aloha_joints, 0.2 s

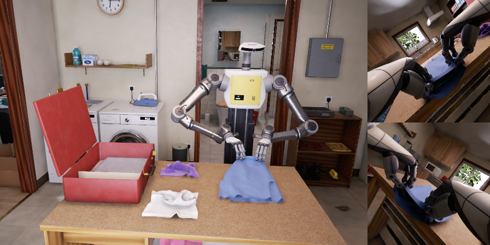R joints 40 47 -89 114 -33 -54 103, 541 -54 42, 42 24 -87, 80 35 48, 0, tips 19 52 132, 27 66 137, 7 64 138, -12 53 131. L joints 21 38 -69 114 -32 -56 82, 540 58 38, 45 -18 -87, -84 24 -48, 0, tips 19 -53 130, 27 -65 136, 7 -63 136, -11 -57 132. Torso joints 764. Base. Camera 2253 -268 729, -96 -8 -27, -9 100 1
[0.370, 0.661, -1.196, 1.992, -0.558, -0.980, 1.435, 0.00, 0.019, -0.053, 0.130, 0.027, -0.065, 0.136, 0.007, -0.063, 0.136, -0.011, -0.057, 0.132, 0.700, 0.825, -1.559, 1.990, -0.584, -0.946, 1.795, 0.00, 0.019, 0.052, 0.132, 0.027, 0.066, 0.137, 0.007, 0.064, 0.138, -0.012, 0.053, 0.131, 0.764, 0.000, 0.000, 0.000]

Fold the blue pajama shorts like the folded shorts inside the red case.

[0.327, 0.657, -1.202, 1.982, -0.631, -0.965, 1.470, 0.00, 0.022, -0.081, 0.114, 0.021, -0.039, 0.124, 0.006, -0.050, 0.129, -0.011, -0.056, 0.132, 0.661, 0.822, -1.561, 1.985, -0.645, -0.946, 1.807, 0.00, 0.023, 0.085, 0.111, 0.020, 0.035, 0.123, 0.006, 0.045, 0.128, -0.012, 0.053, 0.131, 0.764, 0.000, 0.000, 0.000]
